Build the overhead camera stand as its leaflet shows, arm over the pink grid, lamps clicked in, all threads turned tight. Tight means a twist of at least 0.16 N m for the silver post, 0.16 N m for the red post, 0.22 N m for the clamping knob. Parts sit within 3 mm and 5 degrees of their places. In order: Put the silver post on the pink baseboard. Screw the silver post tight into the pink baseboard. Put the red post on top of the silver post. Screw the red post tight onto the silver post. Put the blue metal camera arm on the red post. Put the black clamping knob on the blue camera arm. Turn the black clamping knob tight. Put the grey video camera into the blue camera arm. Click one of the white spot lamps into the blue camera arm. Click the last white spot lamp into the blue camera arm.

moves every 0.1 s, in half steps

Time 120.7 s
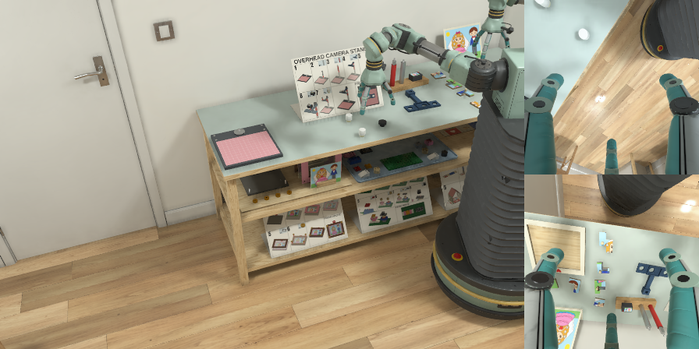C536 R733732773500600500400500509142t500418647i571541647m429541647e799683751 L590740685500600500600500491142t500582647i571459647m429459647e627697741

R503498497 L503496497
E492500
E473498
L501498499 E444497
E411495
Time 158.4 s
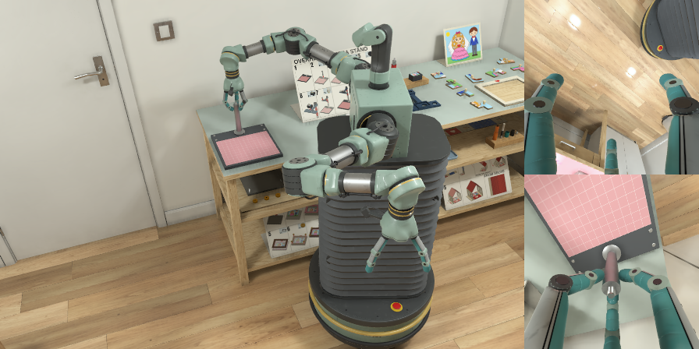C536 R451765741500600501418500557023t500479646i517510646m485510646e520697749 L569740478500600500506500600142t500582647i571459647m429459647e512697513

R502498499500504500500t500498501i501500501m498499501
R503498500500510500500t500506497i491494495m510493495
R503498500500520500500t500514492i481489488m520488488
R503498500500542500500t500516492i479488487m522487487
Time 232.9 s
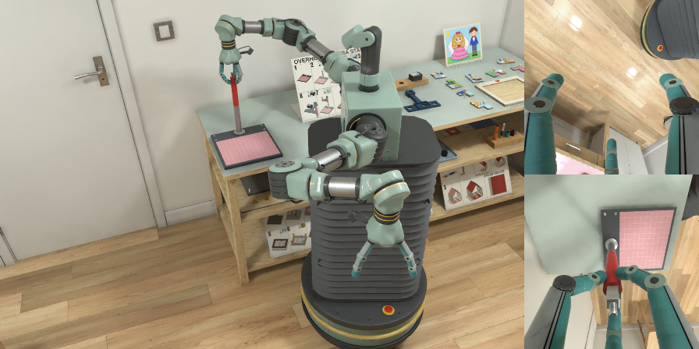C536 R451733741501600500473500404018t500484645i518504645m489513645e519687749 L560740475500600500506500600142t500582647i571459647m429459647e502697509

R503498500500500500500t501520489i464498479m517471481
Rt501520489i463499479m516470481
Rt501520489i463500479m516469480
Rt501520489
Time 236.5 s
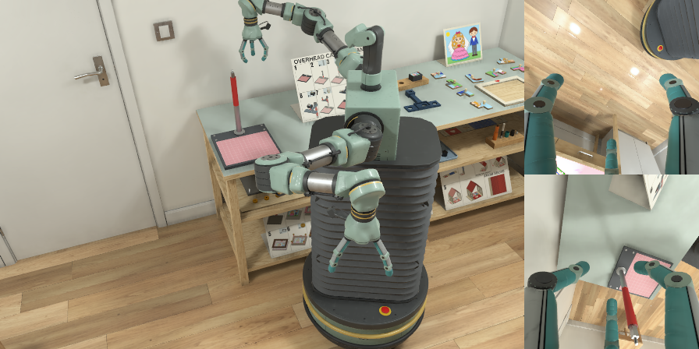C536 R478722777500600500509500400073t500456647i539522646m462523646e544680758 L543740479500600500518500598142t500582647i571459647m429459647e491697521

B491495427
B491495425
B491495425
B491495429
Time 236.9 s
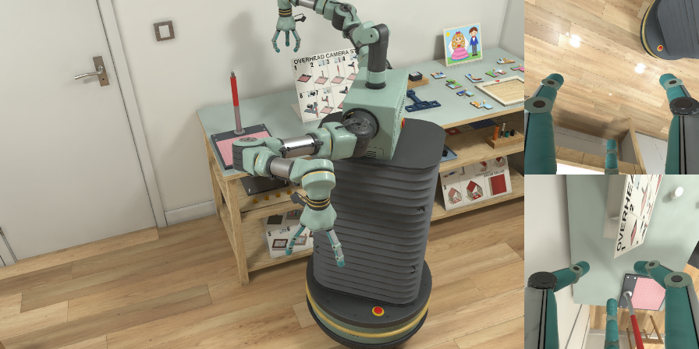C536 R517722797500600499487499401073t500456647i539522646m462523646e577680764 L517740493500600500539500592142t500582647i571459647m429459647e474697545

B492495436
B494496446
B495497459
B497498474
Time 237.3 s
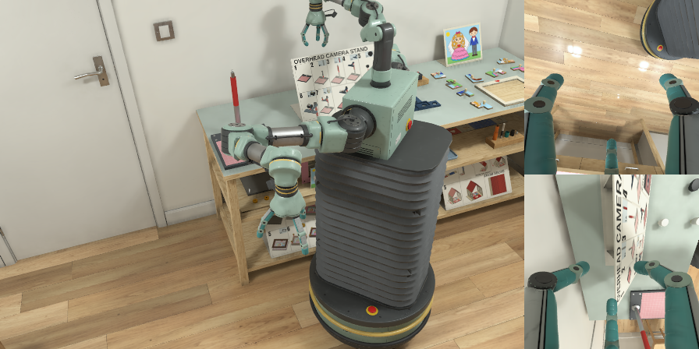C536 R548722807499600499472499404073t500456647i539522646m462523646e602680764 L499740506500600500553500585142t500582647i571459647m429459647e466697564

B499499488
B499499490
B498498480
B498496464
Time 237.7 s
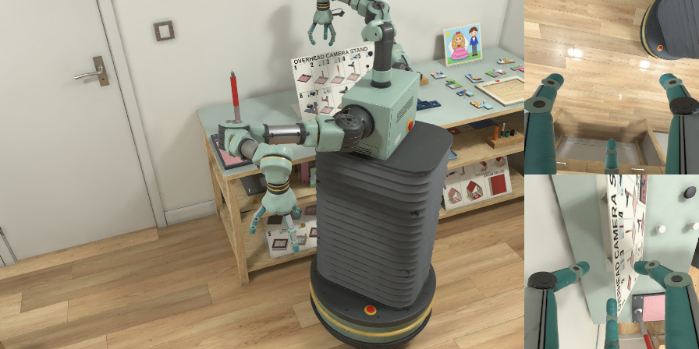C536 R556722808500600500467500405073t500456647i539522646m462523646e609680764 L494741510500600500557500582142t500582647i571459647m429459647e464697570

B497494450
R508500503500500500500 B496492439
B495492432
B495491427
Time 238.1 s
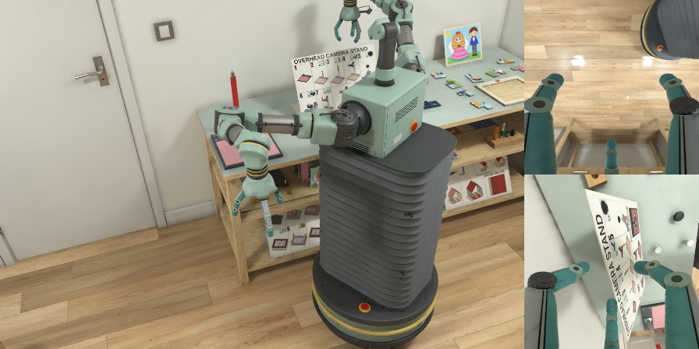C536 R590722813500600500452500412073t500456647i539522646m462523646e634680760 L479740530500600500570500572142t500582647i571459647m429459647e459697593

B494491425
R500496498 B495491427
B495492433
B496493441
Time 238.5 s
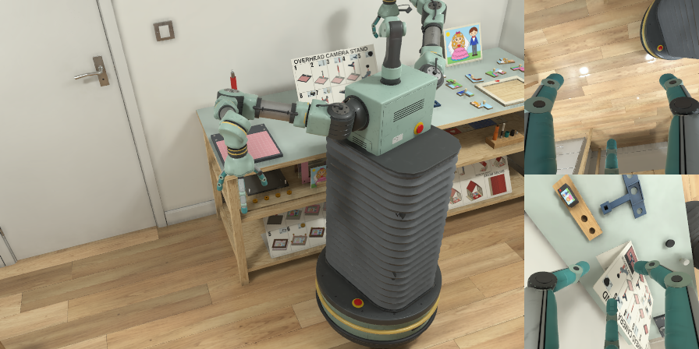C536 R633722811500600500435500424073t500456647i539522646m462523646e664680750 L465740557500600500583500555142t500582647i571459647m429459647e458697623

B497494453
B498496467
B499498483
hold
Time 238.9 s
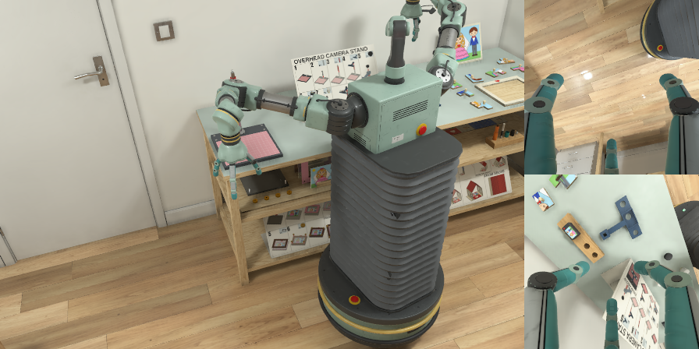C536 R654722807500600500427500431073t500456647i539522646m462523646e678680743 L460740571500600500589500547142t500582647i571459647m429459647e461697638

hold
hold
hold
hold
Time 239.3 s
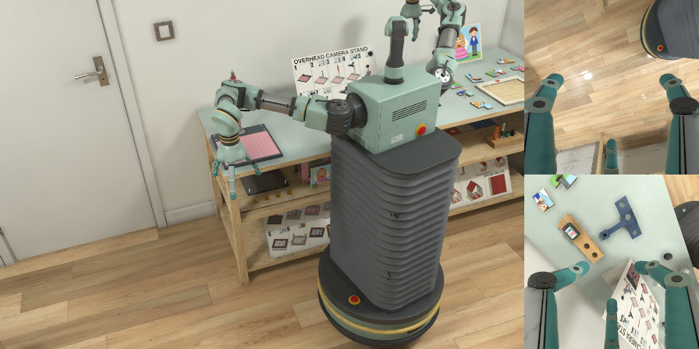C536 R653722806500600500427500431073t500456647i539522646m462523646e678680743 L460740571500600500589500547142t500582647i571459647m429459647e460697638

R506518497500490500500
R510542499500480500500
R516578500500464500500
R520602500500452502500
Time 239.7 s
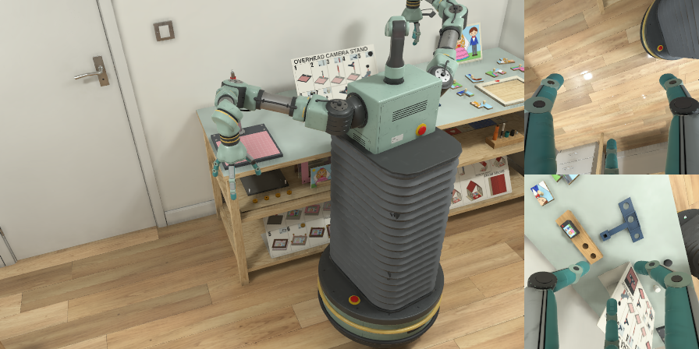C536 R654729807500600500436500424073t500456647i539522646m462523646e681684743 L460740571500600500588500547142t500582647i571459647m429459647e460697638

R524624499500442502500
R526630499500438502500
R526632501502438500500
R526632499502438500500
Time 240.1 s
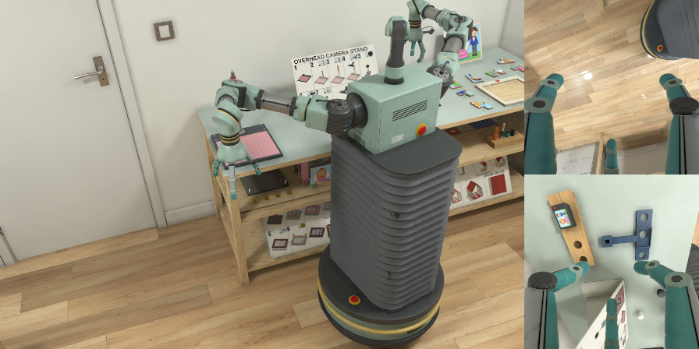C536 R659753807500600499469499405073t500456647i539522646m462523646e688696743 L460740571500600500588500547142t500582647i571459647m429459647e460697638

R526632499502438500500
R526632499500438502500
R522628500500440502500
R518618500502446502500
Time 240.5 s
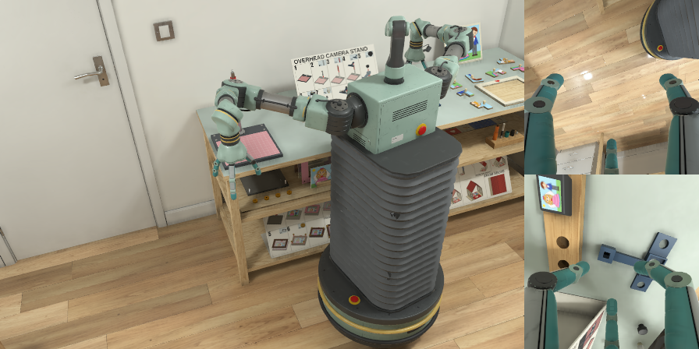C536 R663777807500600499508499400073t500456647i539522646m462523646e690707743 L460740571500600500588500547142t500582647i571459647m429459647e460697638

R512594499502464500500
R508566499502482500500
R502534498
R500512498
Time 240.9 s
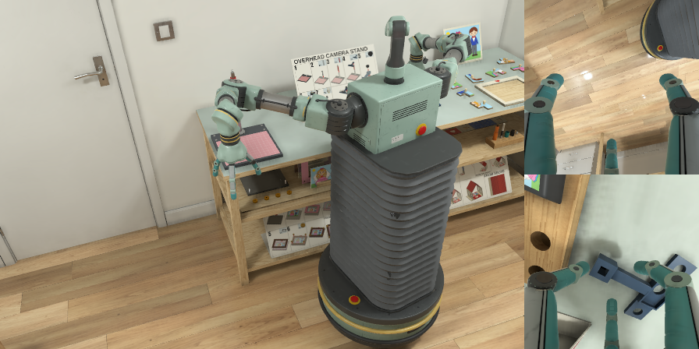C536 R665792807500600500525500403073t500456647i539522646m462523646e690714744 L460740571500600500588500547142t500582647i571459647m429459647e460697638

hold
hold
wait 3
R502500498
R500502498
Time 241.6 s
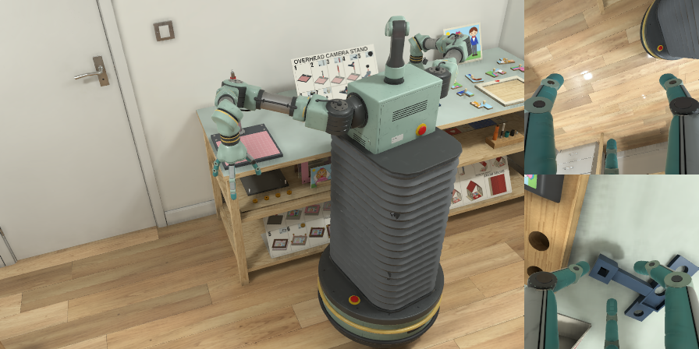C536 R665792807500600500524500403073t500456647i539522646m462523646e690714744 L460740571500600500588500547142t500582647i571459647m429459647e460697638

R500506498500502500500
R500506498
R500508498
R500508498
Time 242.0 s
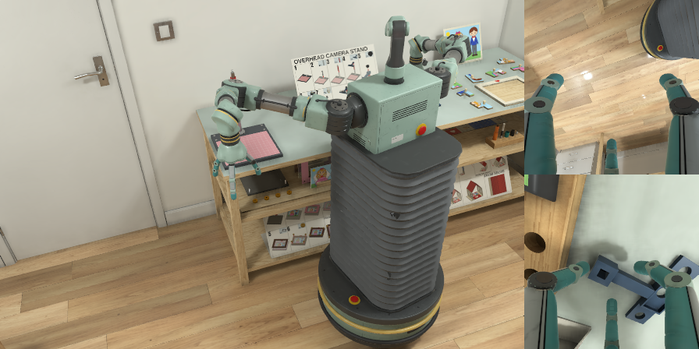C536 R665794807500600500524500403073t500456647i539522646m462523646e689715744 L460740571500600500588500547142t500582647i571459647m429459647e460697638

R500508498
R502508498
R502510498
R502510498
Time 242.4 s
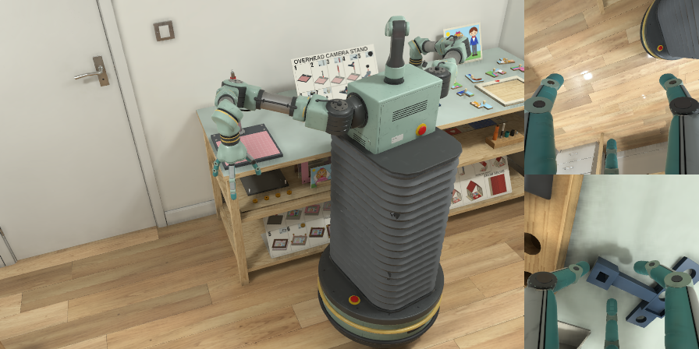C536 R665796807500600500523500403073t500456647i539522646m462523646e689716744 L460740571500600500588500547142t500582647i571459647m429459647e460697638

R500510498
R500508498
R500508498
R502510498
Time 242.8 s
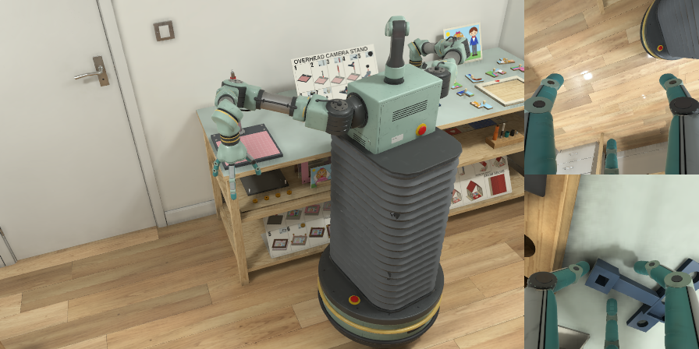C536 R664799807500600500524500403073t500456647i539522646m462523646e689717745 L460740571500600500588500547142t500582647i571459647m429459647e460697638

R502508498
hold
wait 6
Rt500505500i496498500m504497500
hold
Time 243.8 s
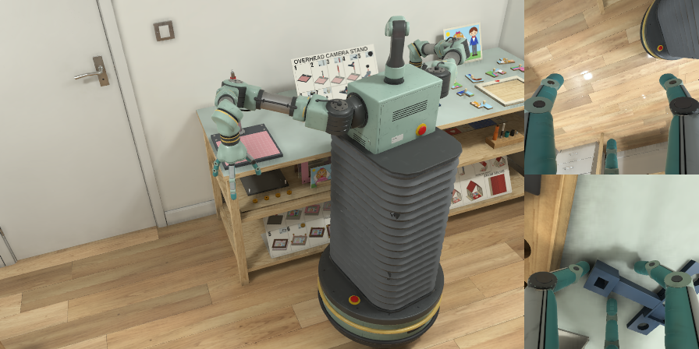C536 R665800807500600500524500403072t500456647i539522646m462522646e688718745 L460740571500600500588500547142t500582647i571459647m429459647e460697638

Rt500505500i496498500
Rt500505500i496498500m504498500
Rt500501500i496498500m504498500
Ri496498500m504498500
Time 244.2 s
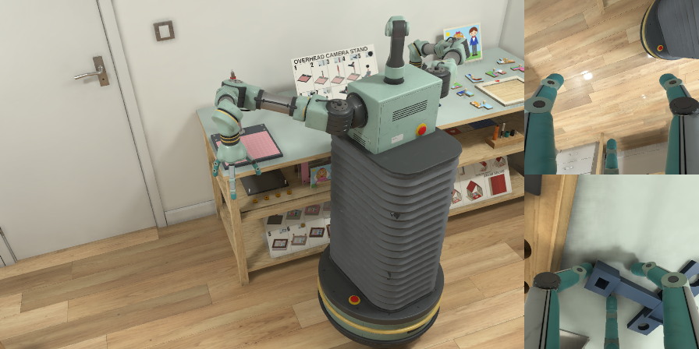C536 R665800807500600500524500403062t500461647i534520647m467519646e688718745 L460740571500600500588500547142t500582647i571459647m429459647e460697638

Rt500499500i496497500m504498500
Ri496497500m504498500
Ri496497500m504498500
Ri496498500m504498500
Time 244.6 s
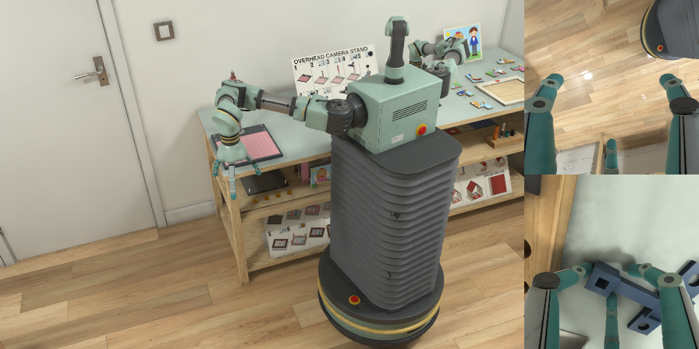C536 R665800807500600500524500403055t500460647i530517647m471517646e688718745 L460740571500600500588500547142t500582647i571459647m429459647e460697638

Ri496498500m504498500
Ri496498500m504498500
Ri496498500m504498500
Ri496498500m504497500
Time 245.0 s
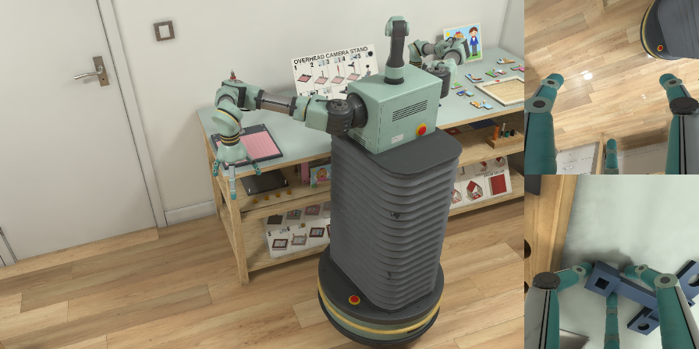C536 R665800807500600500524500403049t500460647i525514647m476515646e688718745 L460740571500600500588500547142t500582647i571459647m429459647e460697638

Ri496498500
Ri496498500m504497500
Ri496498500m504498500
Ri496498500m504498500
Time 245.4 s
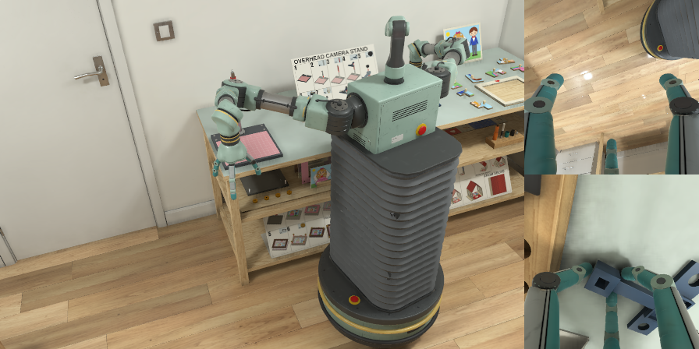C536 R665800807500600500524500403042t500460647i521512647m480512646e688718745 L460740571500600500588500547142t500582647i571459647m429459647e460697638

Ri496498500m504498500
Ri496498500m504497500
Ri496497500m499500500
Rt500502499i499499499m501499499
Rt500512497i488493493m513493493
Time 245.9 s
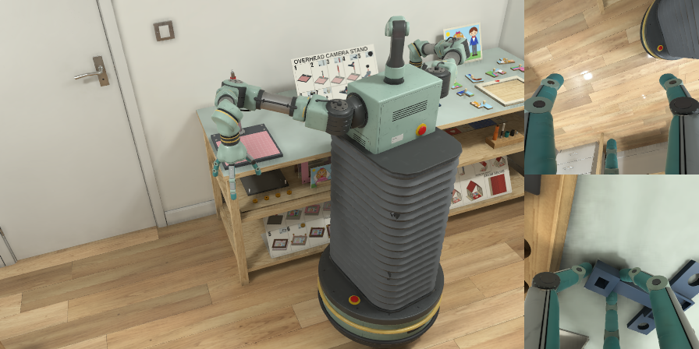C536 R665800807500600500523500403039t500460647i518510647m481511647e688718745 L460740571500600500588500547142t500582647i571459647m429459647e460697638

Rt500521494i478487486m524486486
Rt500527491i471483480m530483480
R500496498
Ri473484481
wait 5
R500494496
hold
hold
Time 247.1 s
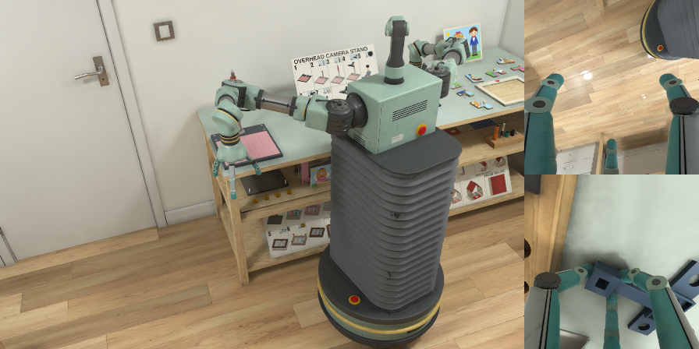C536 R664800807500600500524500403033t500463646i516509645m484510646e689718744 L460740571500600500588500547142t500582647i571459647m429459647e460697638

hold
R500494498
R500492498
hold
R500488498
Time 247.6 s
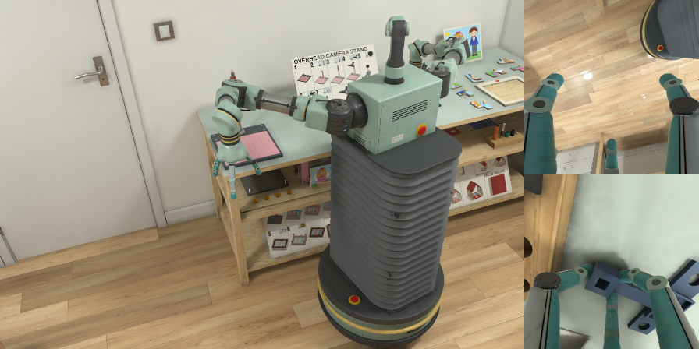C536 R664799807500600500524500403033t500463646i516510645m484510646e689718744 L460740571500600500588500547142t500582647i571459647m429459647e460697638

R502476498
R500458498
R493436495
R479416490498498500500
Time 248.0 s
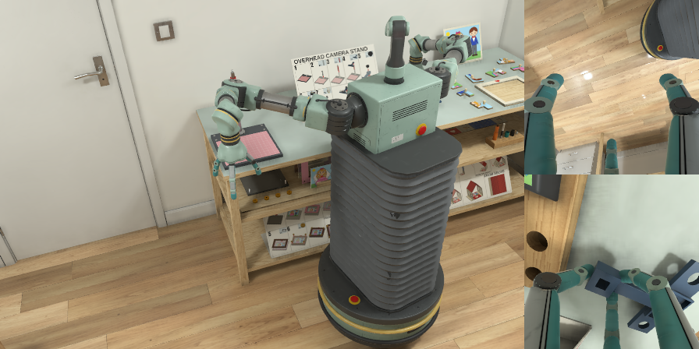C536 R664792807500600501524501403033t500464646i516510646m484510646e690715744 L460740571500600500588500547142t500582647i571459647m429459647e460697638

R454400481
R428394472
R410394464498498500500e479446508
R401396461e469444511
